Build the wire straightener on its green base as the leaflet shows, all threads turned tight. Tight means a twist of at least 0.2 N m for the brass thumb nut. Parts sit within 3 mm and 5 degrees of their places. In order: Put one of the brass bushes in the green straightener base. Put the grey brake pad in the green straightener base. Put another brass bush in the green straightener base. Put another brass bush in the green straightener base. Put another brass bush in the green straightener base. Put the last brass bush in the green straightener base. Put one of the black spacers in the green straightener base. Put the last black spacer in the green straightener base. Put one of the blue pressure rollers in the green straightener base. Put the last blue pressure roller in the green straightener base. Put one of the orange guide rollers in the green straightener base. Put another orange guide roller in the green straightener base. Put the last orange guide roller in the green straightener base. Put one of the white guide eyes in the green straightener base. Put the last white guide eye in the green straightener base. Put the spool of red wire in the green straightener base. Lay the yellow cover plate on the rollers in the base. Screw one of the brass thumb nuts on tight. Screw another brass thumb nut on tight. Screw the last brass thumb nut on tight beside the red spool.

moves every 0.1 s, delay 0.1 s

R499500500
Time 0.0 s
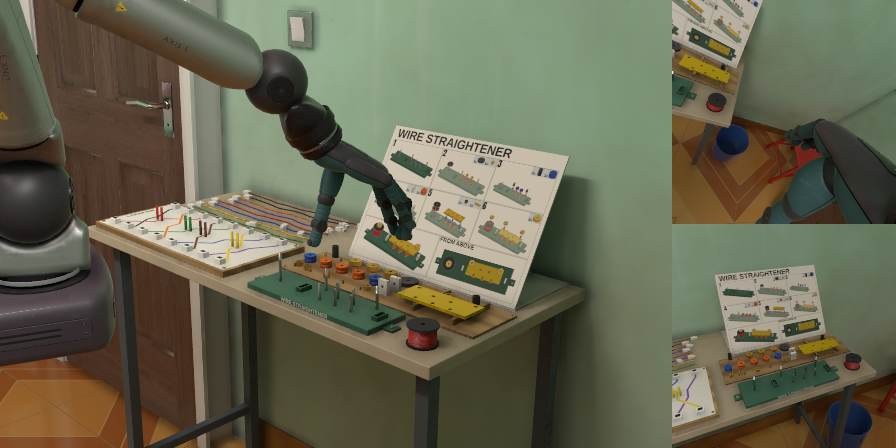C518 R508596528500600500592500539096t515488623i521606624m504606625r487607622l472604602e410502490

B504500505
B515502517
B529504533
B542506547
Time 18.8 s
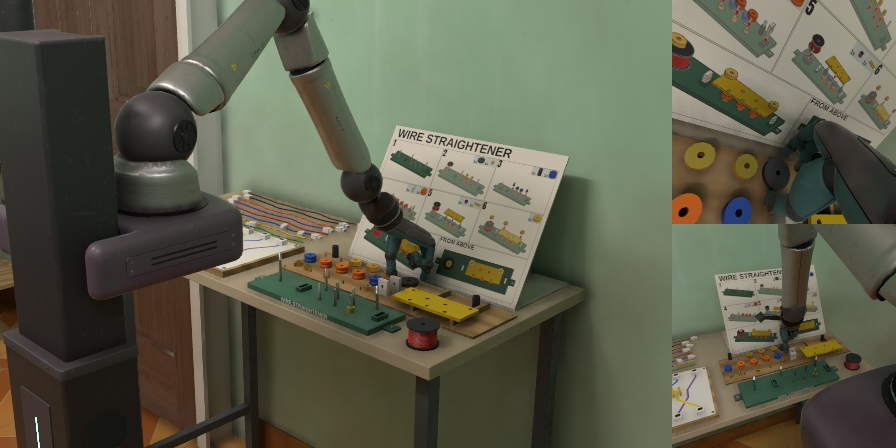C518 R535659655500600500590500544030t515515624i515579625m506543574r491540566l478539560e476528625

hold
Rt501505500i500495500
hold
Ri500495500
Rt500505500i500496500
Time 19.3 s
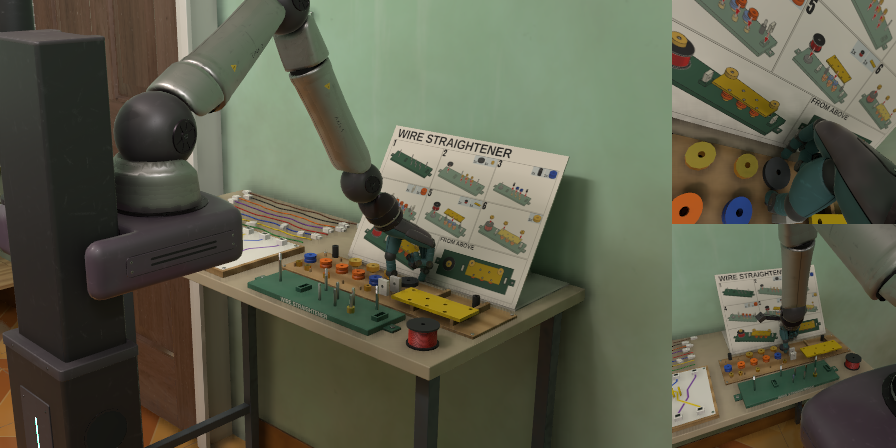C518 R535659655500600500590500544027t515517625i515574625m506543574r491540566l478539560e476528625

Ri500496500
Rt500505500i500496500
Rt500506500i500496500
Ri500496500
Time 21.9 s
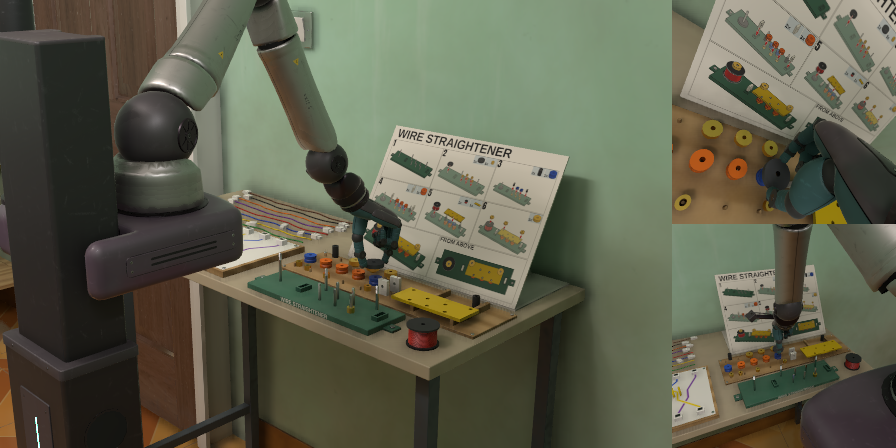C518 R513648655501600500586500551020t515520625i515569625m507543569r490541561l479540555e459514623

R432485498500492500500
R432486498500491500500
R432488497500491501500
R435490497500492501500
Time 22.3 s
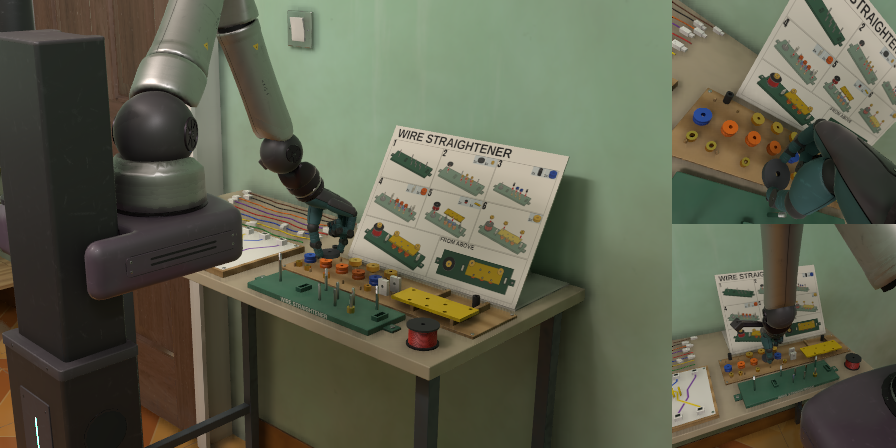C518 R492644654501600500581499559020t515520625i515569625m507543569r490541561l479540555e444508621

R446494498500493501500
R459498498
R476500499500497500500
hold
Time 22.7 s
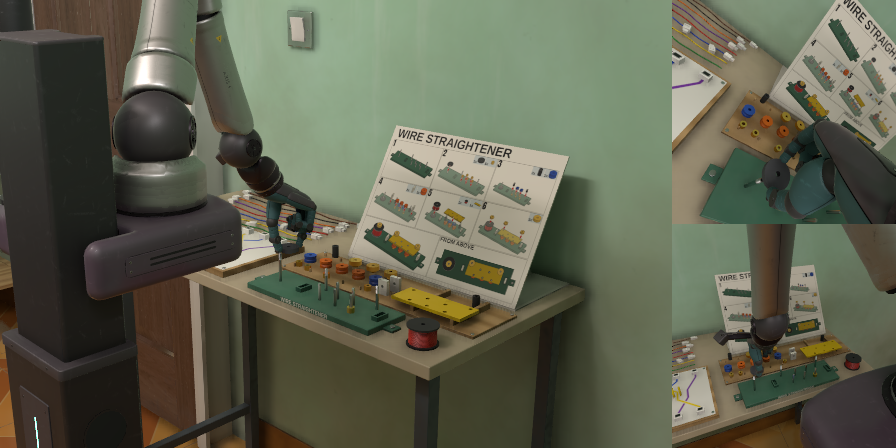C518 R475642654500600500576500564020t515520625i515569625m507543569r490541561l479540555e434506620

hold
R499500498
hold
hold
R500500500
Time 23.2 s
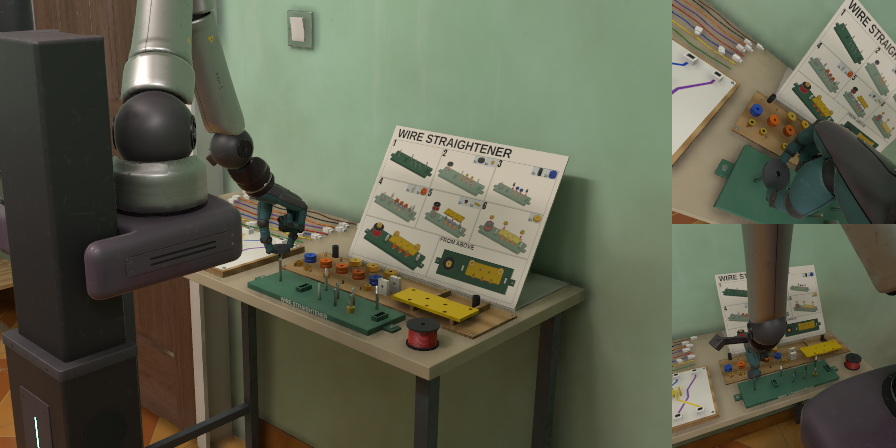C518 R473642654500600500576500565020t515520625i515569625m507543569r490541561l479540555e433506620

R500502500
R500504500
R500507499
R500511499
R500515499
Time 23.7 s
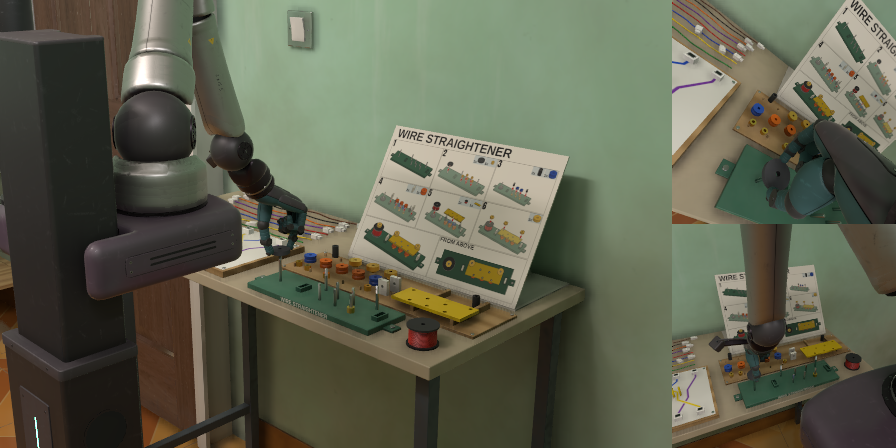C518 R473644654500600500576500565020t515520625i515569625m507543569r490541561l479540555e434508621

R500519499
R500521499
R500523499
R500523499
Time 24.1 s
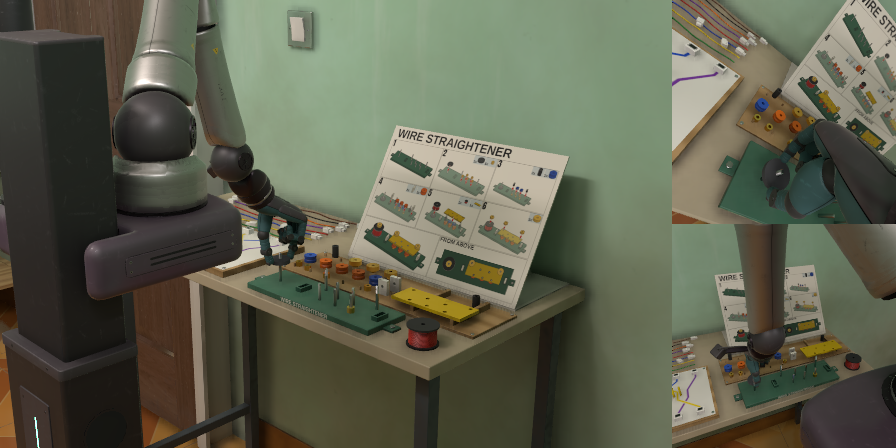C518 R473650654500600500576500565020t515521625i515569625m507543569r490541561l479540555e436514626

R500522498
R500519498
R500513498
Rt499506499i501495499
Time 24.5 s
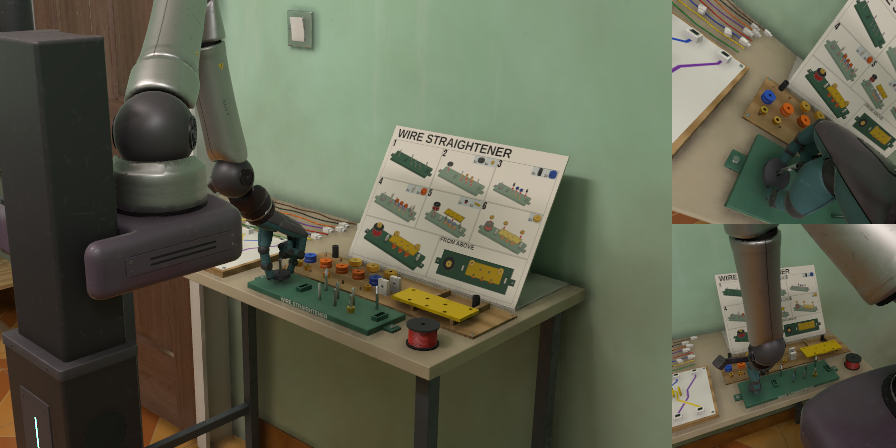C518 R473657654500600500576500565020t515521625i515569625m507544569r490541561l479540555e438519631

hold
hold
R500500499
hold
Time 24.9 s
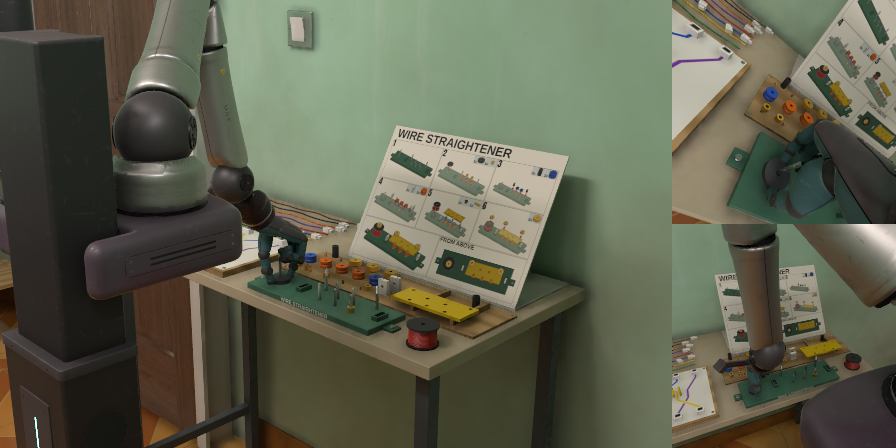C518 R473658654500600500576500565020t514521624i515569625m507543569r490541561l479540555e439520631

Rt500504499i500496499
Rt500501500i500499500
Rt500499500i500501500
Rt500497500i500504500
Rt500495500i500505500
Rt501493500i500509500m500500502r500500502l500500502
Rt501494500i500509500m500500504l500499503
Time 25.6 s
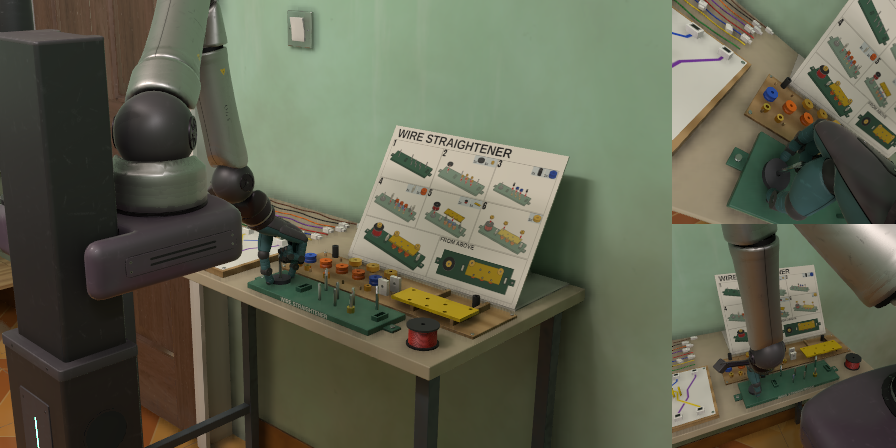C518 R473658654500600500576500565026t514517624i515573625m506543569r490541561l479540555e439520631

Rt501495500i500508500m500500504
R500498499t501500500i500505500m500500503r500500502l500499502
R500489499t500501500m500500502
R500478499t500505500i500498500r500499502l500500501
